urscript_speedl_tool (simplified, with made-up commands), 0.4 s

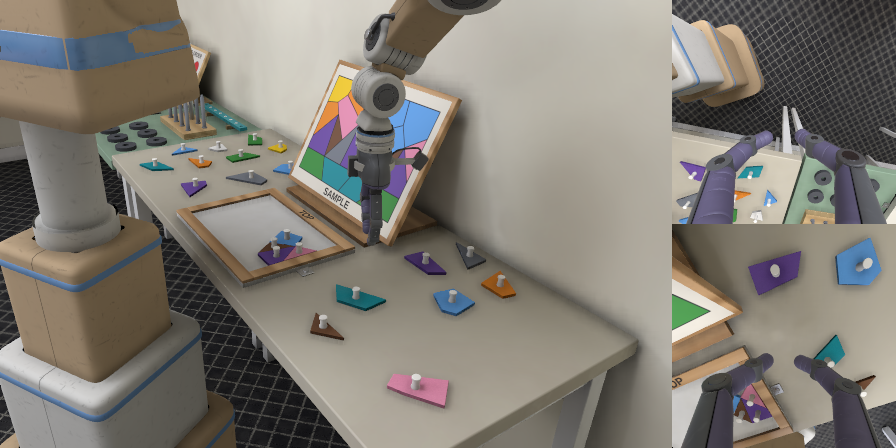R 65 448 856, -1 100 0, 12 0 -99, 23, tips 0 -20 146, 0 19 146. L -649 357 1247, 0 100 0, -74 0 67, 25, tips 0 21 146, 0 -21 146. Base. Camera 528, 1 45 89, 100 -2 0

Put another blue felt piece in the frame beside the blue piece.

right: speedl(in_tool([0.168, 0.146, 0.012, 0.00, 0.01, -0.05]), a=5)
right: rq_move(208)
right: set_thumb([0.000, 0.000, 0.000])
right: set_index([0.000, 0.000, 0.000])
left: speedl(in_tool([0.000, -0.001, 0.000, 0.00, 0.00, 0.00]), a=5)
left: rq_move(205)
left: set_thumb([0.000, 0.000, 0.000])
left: set_index([0.000, 0.000, 0.000])
set_base([0.000, 0.000, 0.000])
